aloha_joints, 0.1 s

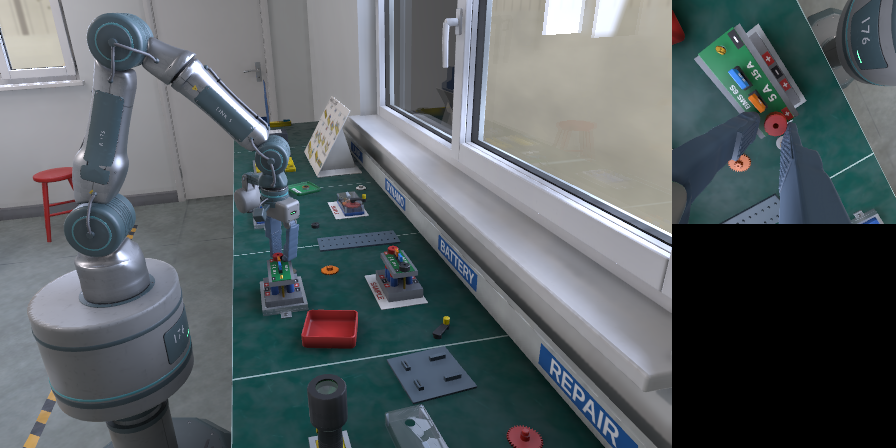R joints -7 13 126 5 45 -49, 420 66 95, -6 5 -100, -79 60 8, 31. Torso joints 64. Base. Camera 647 -1026 629, -7 92 -39, 100 5 -5
[-0.130, 0.222, 2.194, 0.083, 0.779, -0.851, 0.34, 0.064, 0.000, 0.000, 0.000]

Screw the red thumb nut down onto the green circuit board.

[-0.129, 0.220, 2.197, 0.086, 0.778, -0.868, 0.44, 0.064, 0.000, 0.000, 0.000]
